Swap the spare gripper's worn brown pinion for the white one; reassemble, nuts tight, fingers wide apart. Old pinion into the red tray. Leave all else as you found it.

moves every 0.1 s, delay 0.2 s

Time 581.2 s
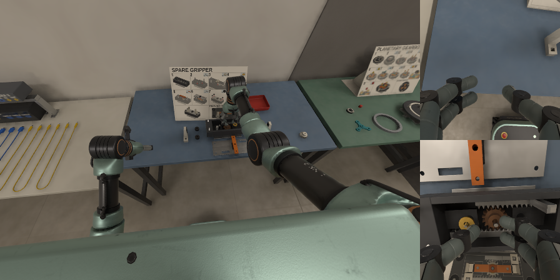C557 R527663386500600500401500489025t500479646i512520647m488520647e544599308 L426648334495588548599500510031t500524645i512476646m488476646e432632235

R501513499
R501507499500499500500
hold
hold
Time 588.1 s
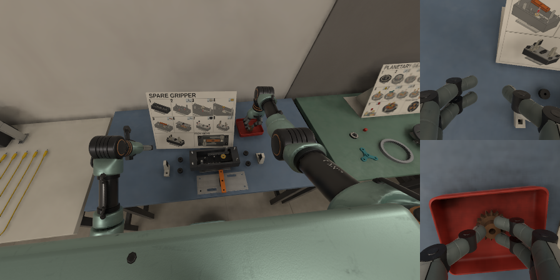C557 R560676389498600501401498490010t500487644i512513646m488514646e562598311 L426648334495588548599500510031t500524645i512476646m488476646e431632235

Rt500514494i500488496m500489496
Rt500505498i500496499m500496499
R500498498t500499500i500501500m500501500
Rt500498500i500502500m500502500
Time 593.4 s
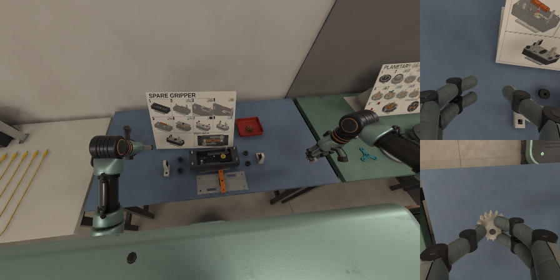C557 R618653329500600500401500489010t500487645i512513646m488515646e636577254 L426648335495588548599500510031t500524645i512476646m488476646e431632236

hold
B493504500
B482510500
B470516500
B460522500
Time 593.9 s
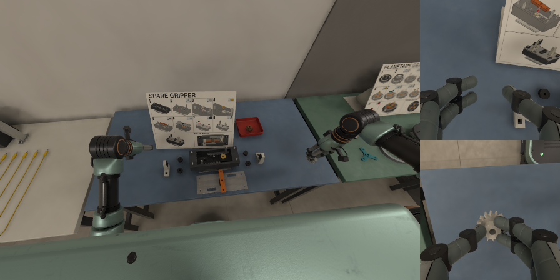C557 R618653329500600499401500489010t500487645i512513646m488515646e636576253 L426648334495588547599500510031t500524645i512476646m488476646e430632234

B451527501
B446529501
B447528500
B449528500
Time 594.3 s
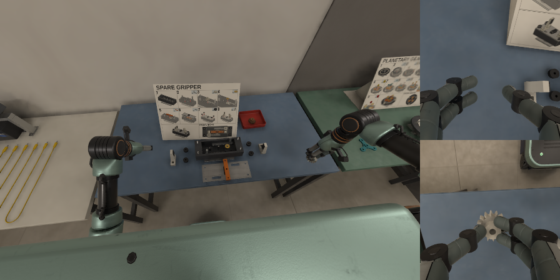C557 R617653328500600499401500489010t500487645i512513646m488515646e636575253 L426648334495588547599500510031t500524645i512476646m488476646e430632234

B455525500
B464519501
B475513501
B488506500
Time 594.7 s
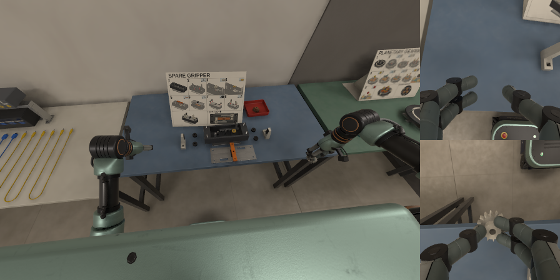C557 R618653330500600500401500489010t500487645i512513646m488515646e636577255 L426648335495588548599500510031t500524645i512476646m488476646e431632237

hold
hold
hold
hold
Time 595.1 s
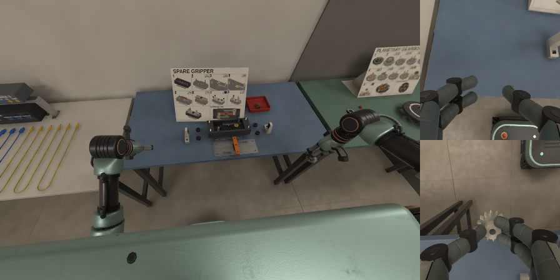C556 R618652330500600500401500489010t500487645i512513646m488515646e637576256 L426648335495588548599500510031t500524645i512476646m488476646e432632237

hold
hold
hold
hold
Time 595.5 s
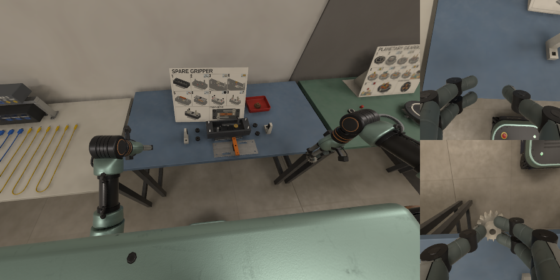C557 R618653329500600500401500489010t500487645i512513646m488515646e636576254 L426648335495588548599500510031t500524645i512476646m488476646e431632235

hold
R492496504
R483494509
R474496516
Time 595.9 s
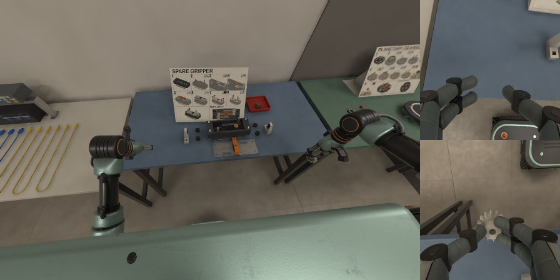C557 R618653329500600499401500489010t500487645i512513646m488515646e636576254 L426648335495588547599500510031t500524645i512476646m488476646e431632235

R467498521
R461499526i500489496m500487495
R454499530
R451498531t500517492i500487494m500484494
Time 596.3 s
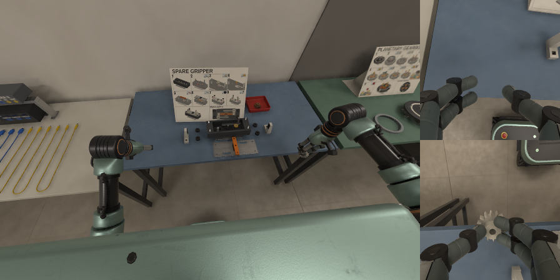C557 R608652336500600500401500489010t500487645i512513646m488515646e625598259 L426648335495588548599500510031t500524645i512476646m488476646e431632236

R448498531t500515493i500488495m500486495
R447499531t500513494i500490495m500488495
R448499531t500515493i500489495m500487495
R448499531i500489496
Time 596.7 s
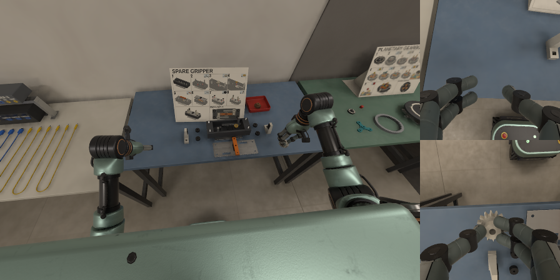C557 R588652350500600499401499489010t500487645i512513646m488515646e598617274 L426648335495588547599500510031t500524645i512476646m488476646e431632235

R447499530t500514494i500490496m500488495
R446499530m500487495
R447498530t500517492i500488495m500486494
R447498529t500519491i500486494m500484493
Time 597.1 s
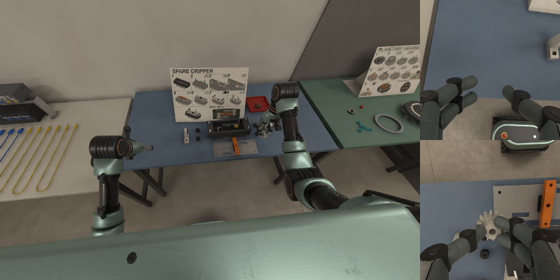C557 R565652363500600499401500488010t500487645i512513646m488515646e571619288 L426648334495588548599500510031t500524645i512476646m488476646e431632235

R447499527501501500500i500485494m500483493
R453499524
R460498519
R470500514
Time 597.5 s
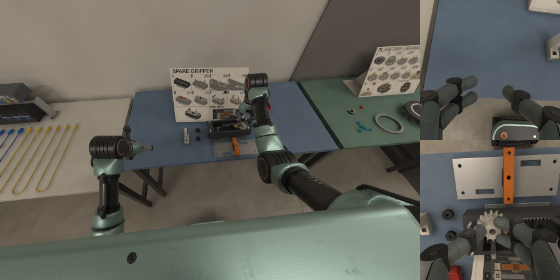C557 R542652376500600499401500489009t500487645i512512646m488515646e551610299 L426648334495588548599500510031t500524645i512476646m488476646e432632235

R483505508
R491510504
R497516501t500515494i500490496m500487495
R499515500t500513494i500491496m500488495
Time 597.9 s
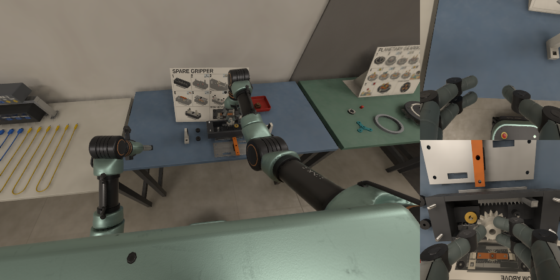C557 R528653383500600499401500489009t500487645i512512646m488514646e544602305 L426648334495588548599500510031t500524645i512476646m488476646e432632235

R501507499
Rt500514494
hold
hold
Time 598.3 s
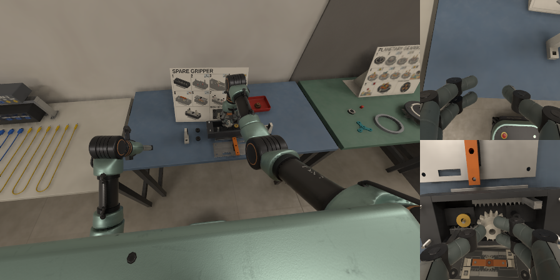C557 R527659383500600499401500489010t500487645i512513646m488514646e543602305 L426648334495588548599500510031t500524645i512476646m488476646e431632235

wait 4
R502504498
R502510497
R502513497500505500500
R501512499501510501500
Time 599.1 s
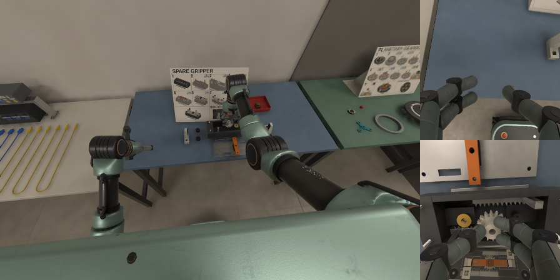C557 R527659384500600500401500489010t500487645i512513646m488515646e543602305 L426648334495588548599500510031t500524645i512476646m488476646e431632235

R500512499501511501500
R500512499501510500500
R501512498500506500500
R501511499
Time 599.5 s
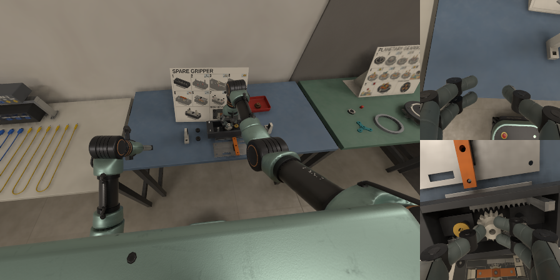C557 R528665383499600500400499501010t500487645i512513646m488515646e544603305 L426648334495588548599500510031t500524645i512476646m488476646e431632235

R501507499
hold
Ri500489496m500487495
Rt500517492i500488495m500486494
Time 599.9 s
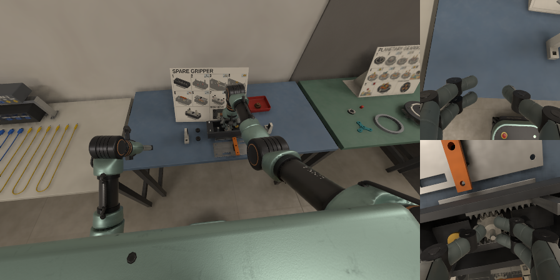C557 R528670383499600500400499506010t500487645i512513646m488515646e544602305 L426648334495588548599500510031t500524645i512476646m488476646e432632235

Rt500511495i500492497m500490496
Rt500504499i500497499m500497499
R500499499t500499500i500501500m500501500
Rt500498500i500502500m500502500
R500499499t500496500i500503500m500503500
Rt500496500i500504500m500504500
R501497499t500492500i500506500m500506500
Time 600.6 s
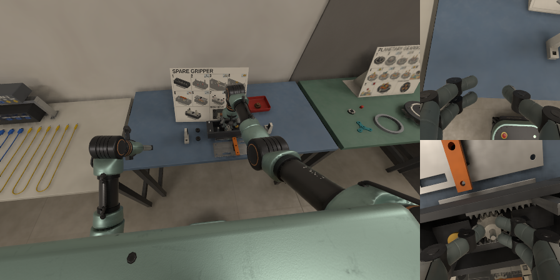C557 R528670383500600500400500506014t500485645i512515646m488517646e544602305 L426648334495588548599500510031t500524645i512476646m488476646e431632235

R501487498500499500500t500492500m500503500
R502478498500497500500m500501500
R506478500500495500500t500498500
R512484501500495500500t500501500
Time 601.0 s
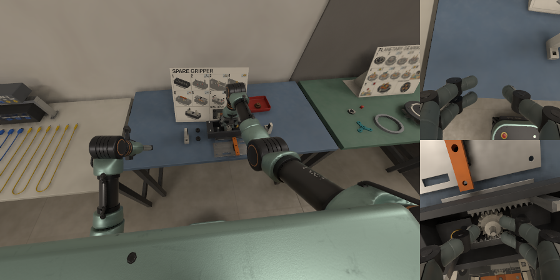C557 R528666383499600500400499505027t500477645i512520646m488522646e544603305 L426648334495588548599500510031t500524645i512476646m488476646e431632235

R522492502500495500500
R528500502500494500500
R521507502500494500500t500501500
R510512500500494500500
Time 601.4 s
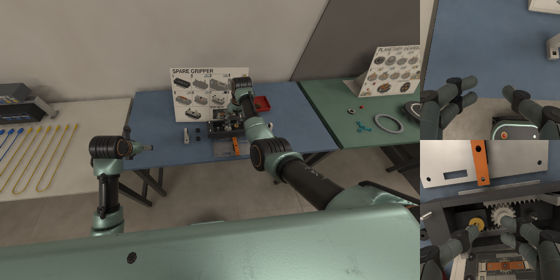C557 R535661384500600500400500497027t500477645i512521646m488521646e547604305 L426648334495588548599500510031t500524645i512476646m488476646e432632235

R502513499500495499500
R500512499500496499500
R500506499
hold
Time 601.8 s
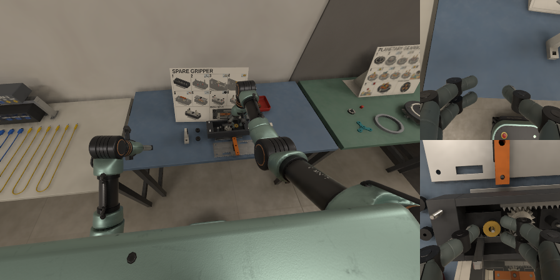C557 R538667385500600500401500489026t500478645i512521646m488521646e550604306 L426648334495588548599500510031t500524645i512476646m488476646e431632235

hold
hold
R500499499t500503500i500497500m500496500
R500499499500501501500t500504500i500496500
R500499499t500504500m500495500
